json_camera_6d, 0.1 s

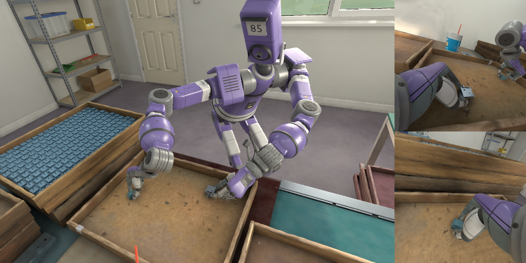R -231 220 802, -23 91 35, -59 -41 69, 13, tips 16 27 123, 16 66 124, 6 43 73, -10 41 64. L 63 208 776, -71 45 55, 35 -45 82, 15, tips 16 -25 124, 16 -66 125, 7 -45 63, -10 -43 56. Camera 1407, -8 -82 -56
{"right": {"position": [-0.231, 0.220, 0.802], "rotation": [-0.772, 0.051, -0.634, -0.594, -0.413, 0.690], "gripper": 0.013, "thumb": [0.016, 0.027, 0.123], "index": [0.016, 0.066, 0.124], "middle": [0.006, 0.043, 0.073], "ring": [-0.010, 0.041, 0.064]}, "left": {"position": [0.063, 0.208, 0.776], "rotation": [-0.619, -0.768, -0.164, 0.346, -0.454, 0.821], "gripper": 0.015, "thumb": [0.016, -0.025, 0.124], "index": [0.016, -0.066, 0.125], "middle": [0.007, -0.045, 0.063], "ring": [-0.010, -0.043, 0.056]}}

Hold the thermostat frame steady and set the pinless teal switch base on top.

{"right": {"position": [-0.232, 0.220, 0.802], "rotation": [-0.773, 0.051, -0.632, -0.592, -0.414, 0.691], "gripper": 0.022, "thumb": [0.015, 0.022, 0.124], "index": [0.015, 0.073, 0.125], "middle": [0.006, 0.044, 0.073], "ring": [-0.010, 0.041, 0.066]}, "left": {"position": [0.063, 0.208, 0.776], "rotation": [-0.619, -0.768, -0.166, 0.343, -0.455, 0.822], "gripper": 0.000, "thumb": [0.018, -0.046, 0.118], "index": [0.018, -0.046, 0.118], "middle": [0.007, -0.045, 0.063], "ring": [-0.010, -0.043, 0.056]}}
